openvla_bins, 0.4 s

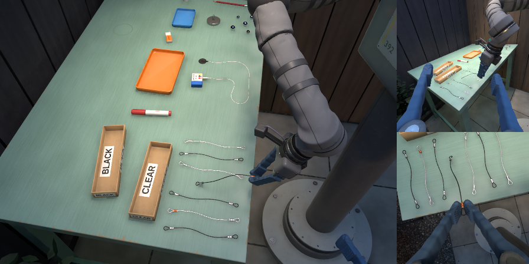R 154 120 856, -40 47 78, 25 -77 59, 5. L 216 222 566, -52 -62 58, 82 -19 53, 124. Camera 830, -1 -61 -79

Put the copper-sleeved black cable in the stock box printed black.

86 93 110 143 90 93 0 128 128 128 128 128 128 255
